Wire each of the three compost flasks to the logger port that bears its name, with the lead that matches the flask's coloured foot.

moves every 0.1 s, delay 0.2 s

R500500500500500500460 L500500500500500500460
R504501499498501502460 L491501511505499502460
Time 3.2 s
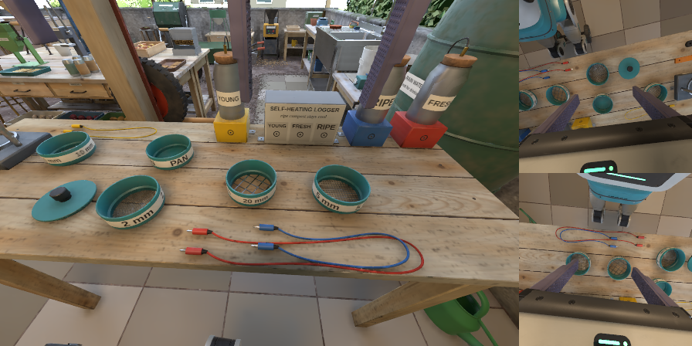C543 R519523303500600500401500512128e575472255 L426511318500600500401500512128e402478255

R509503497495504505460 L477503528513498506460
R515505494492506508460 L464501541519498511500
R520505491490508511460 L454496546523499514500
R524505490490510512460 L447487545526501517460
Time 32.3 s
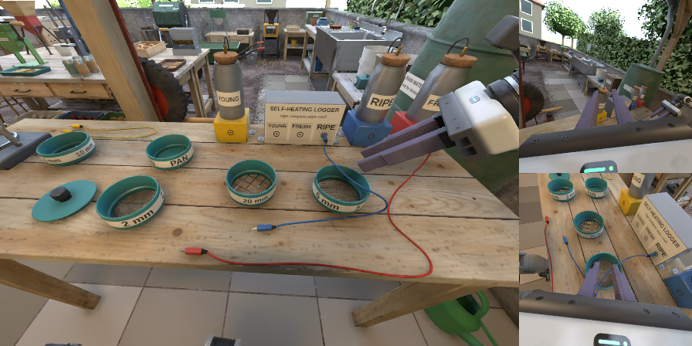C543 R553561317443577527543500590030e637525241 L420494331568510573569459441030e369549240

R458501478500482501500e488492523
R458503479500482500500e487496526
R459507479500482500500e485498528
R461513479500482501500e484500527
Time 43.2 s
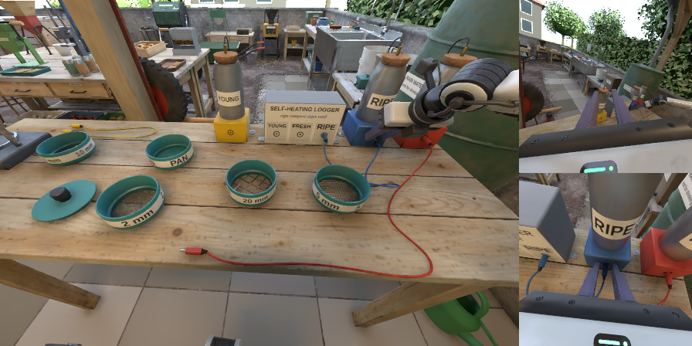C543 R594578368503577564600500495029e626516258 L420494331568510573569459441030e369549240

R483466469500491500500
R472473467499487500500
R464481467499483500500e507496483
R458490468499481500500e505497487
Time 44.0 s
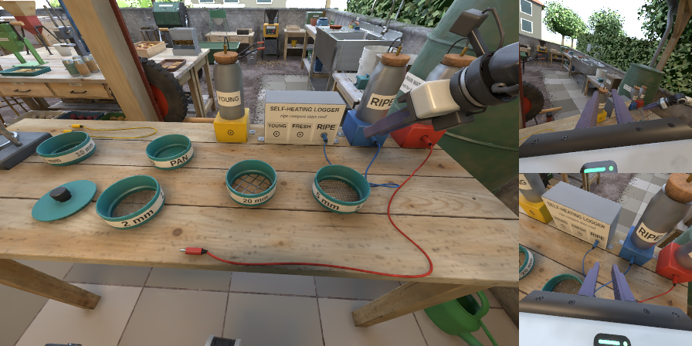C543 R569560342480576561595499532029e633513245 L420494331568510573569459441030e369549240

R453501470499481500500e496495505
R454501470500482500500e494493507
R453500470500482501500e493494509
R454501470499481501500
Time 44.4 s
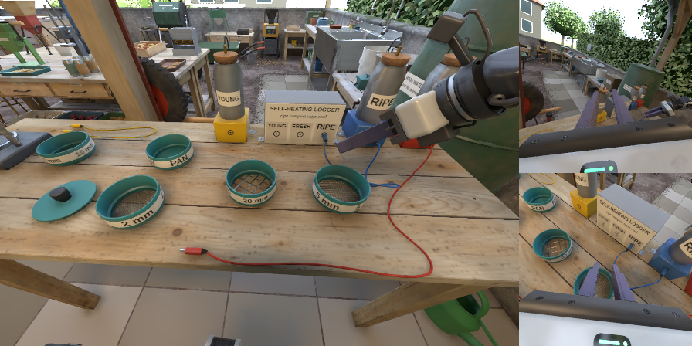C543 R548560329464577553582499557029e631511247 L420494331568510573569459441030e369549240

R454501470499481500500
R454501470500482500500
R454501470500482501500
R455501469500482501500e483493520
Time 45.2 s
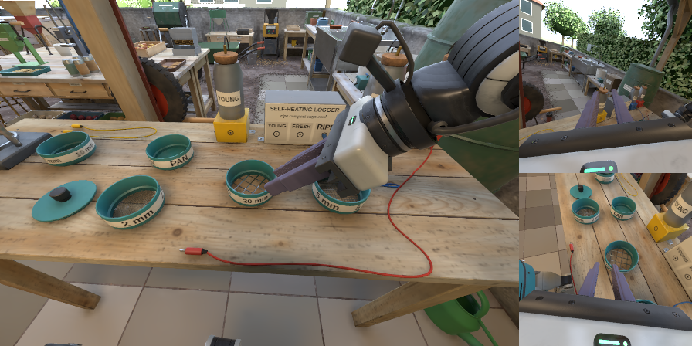C543 R507561302441577525539500592029e617505264 L420494331568510573569459441030e369549240

R459512471500483501500
R468523477500486501500
R479529485500489501500
R490527492e489508511
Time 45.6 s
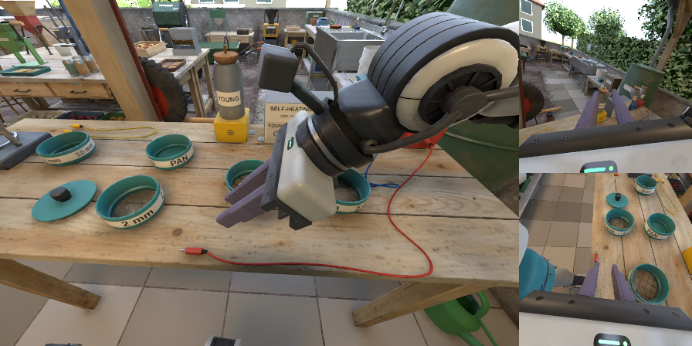C543 R489565289437577508513500599029e604506276 L420494331568510573569459441030e369549240

R497521498
R500511500500500500500
hold
hold
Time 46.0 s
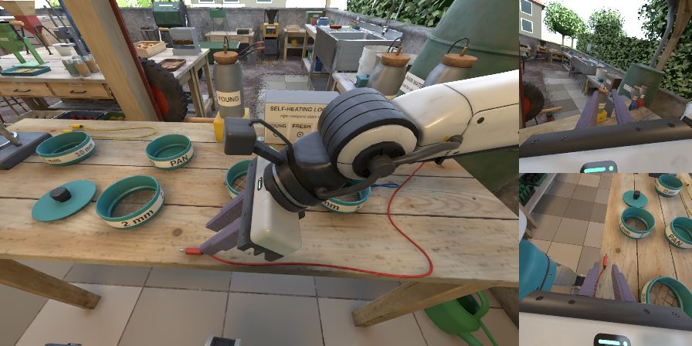C543 R484576286436577503506500600029e601509279 L420494331568510573569459441030e369549240

hold
hold
R493509501
R485519501
R481521501501500500500
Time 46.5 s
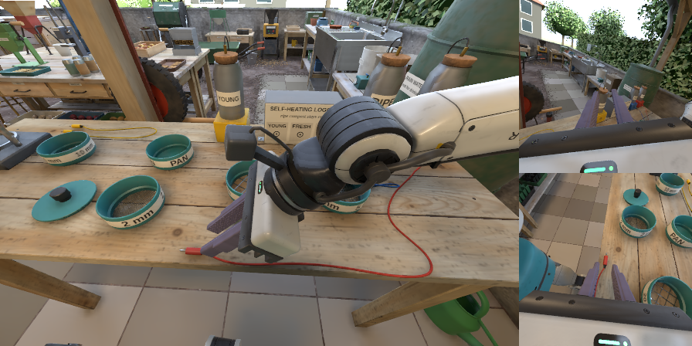C543 R483578286436577503505500600029e600509280 L420494331568510573569459441030e369549240

R483519501
R488514500
R492509500500500500471
R496505501
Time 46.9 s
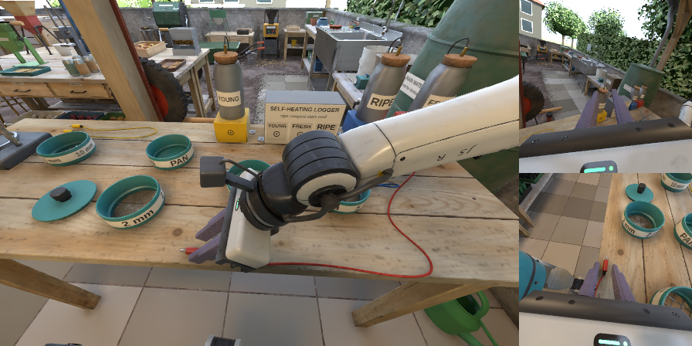C543 R476586286436577504505500600029e591511285 L420494331568510573569459441030e369549240

hold
hold
R500500500
hold
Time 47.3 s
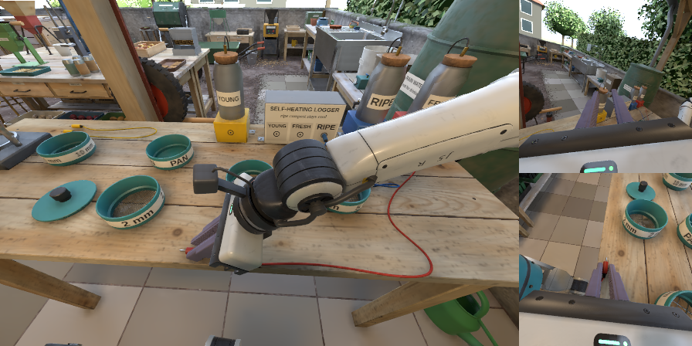C543 R475587286436577504505500600012e589511286 L420494331568510573569459441030e369549240

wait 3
R502486502
R503471504500501500500e509489492
R505460507500505500500e510479487
R506454509500510500500
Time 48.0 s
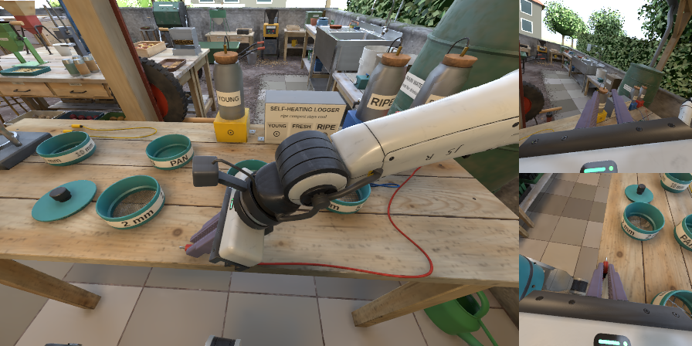C543 R476581287436577504506500600011e591509284 L420494331568510573569459441030e369549240

R509454512500515500500
R512459516500518500500
R516465521500518500500
R520470526500518500500
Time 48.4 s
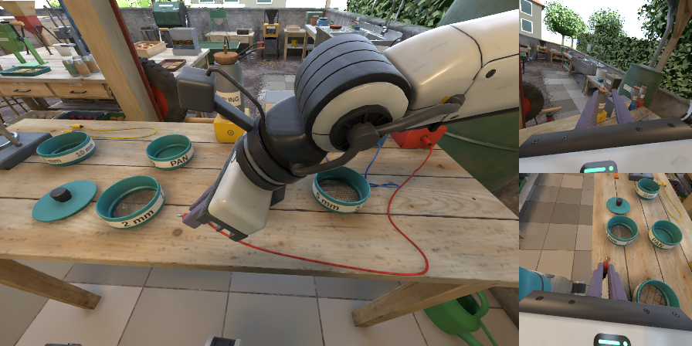C543 R480562293439577518527500596011e595497275 L420494331568510573569459441030e369550240

R525479530500518500500
R529487534500519500500e511490483
R531494536500519500500e509491485
R531498536500519500500
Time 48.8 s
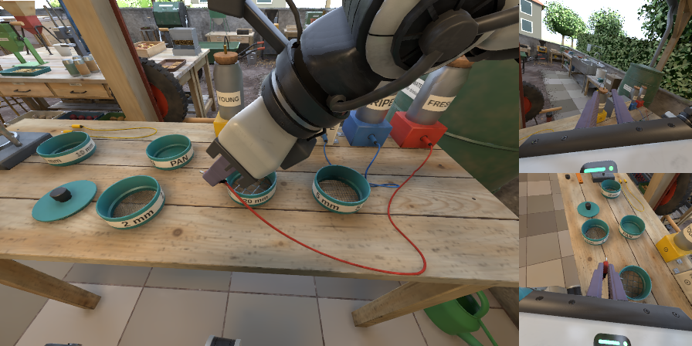C543 R491552306446577534553500585011e600491267 L420494331568510573569459441030e369549240

R531501535500519499500
R531502535501518499500
R531501535501518500500
R532501535500519500500
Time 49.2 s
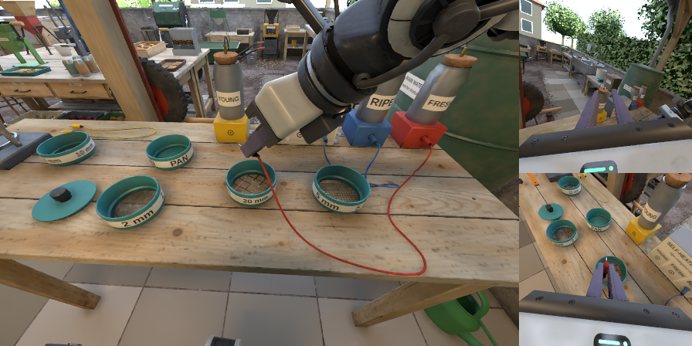C543 R505551322458577548575500566011e603490264 L420494331568510573569459441030e369549240

R532501535500519499500e496495497
R532502534500519499500e494495498
R532503534501519499500e494497501
R531505534501518500500e493499505
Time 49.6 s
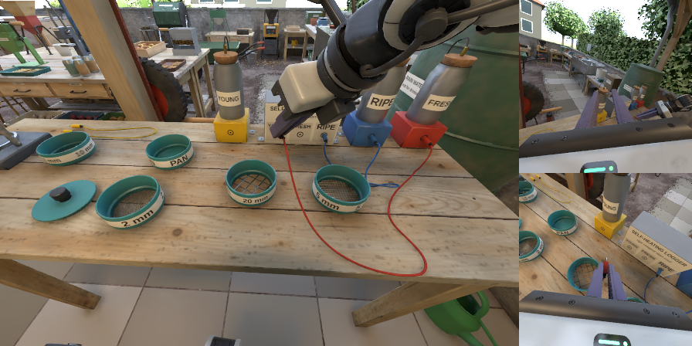C543 R519552337473577557591500542011e603488263 L420493331568510573569459441030e369549240

R529511533500518500500e490500509
R527517531500519500500
R522523528501518499500
R516527524501516499500
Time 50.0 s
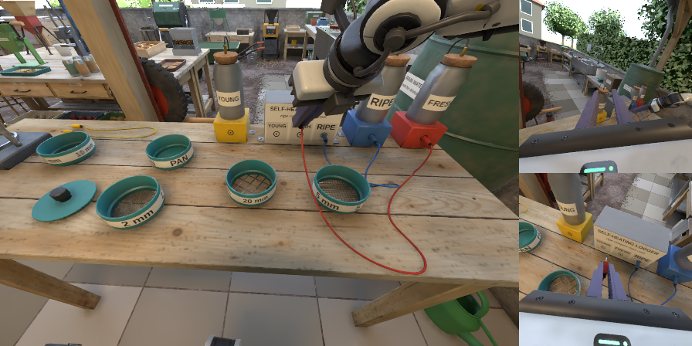C543 R532557352490577563599500515011e598489267 L420494331568510573569459441030e369549240

R510529518500512500500
R505528513500508500500
R502523509
R501517506
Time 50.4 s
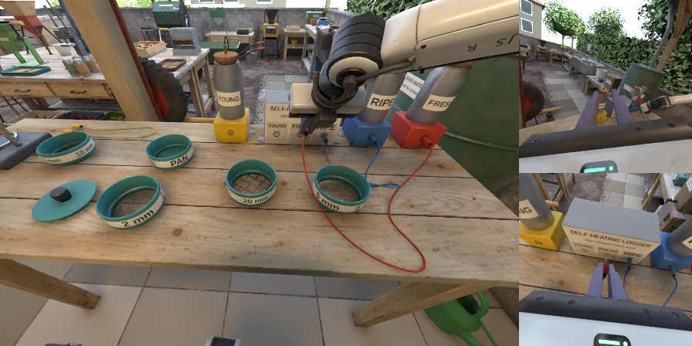C543 R537569361503577563600500495011e591493274 L420494331568510573569459441030e369549240

R501508503
R500502500
hold
hold
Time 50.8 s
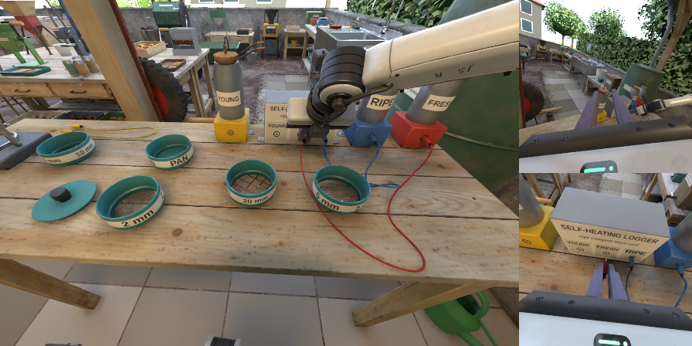C543 R538574362504577564600500495011e591495276 L420494331568510573569459441030e369549240

hold
R500504506e496501502
R500508510500501501500
R500511509
R500511507
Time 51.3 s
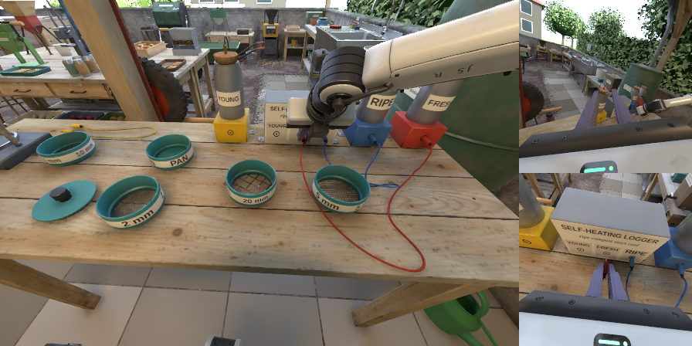C543 R538575364504577564600500495011e589496277 L420494331568510573569459441030e369549240

R500507505
R500503504
R500501506
R500500508
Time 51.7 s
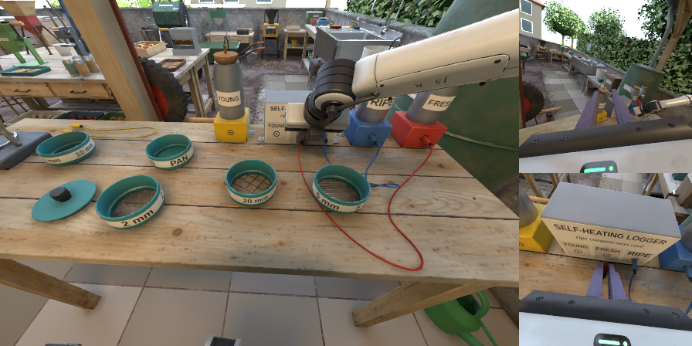C543 R538579367503577564600500494011e588498279 L420494331568510573569459441030e369549240

R500500506
hold
hold
R500500509
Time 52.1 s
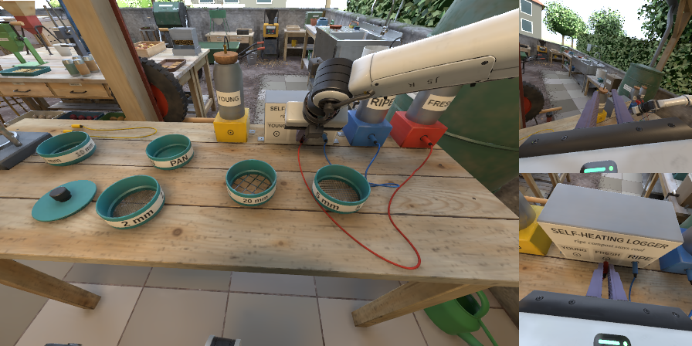C543 R538579369504577563600500494011e588499280 L420493331568510573569459441030e369549240

R501500515
R501500517
R501499520
R502498520
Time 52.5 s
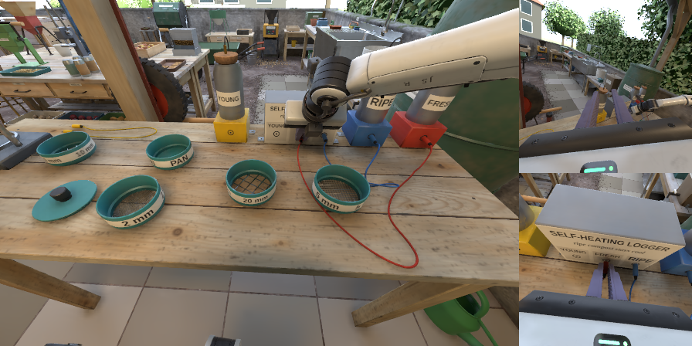C543 R538579371504579562600500494011e587501282 L420493331568510573569459441030e369549241

R501498513
R501498506
R500498499
R500498498
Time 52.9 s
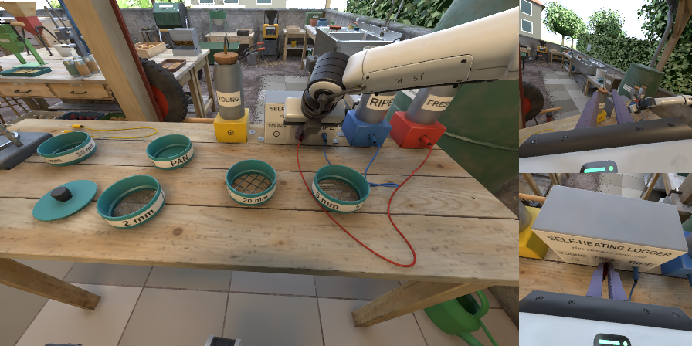C543 R538579373504579561600500494011e587501282 L420493331568510573569459441030e369549241

hold
hold
R500499500
hold
hold
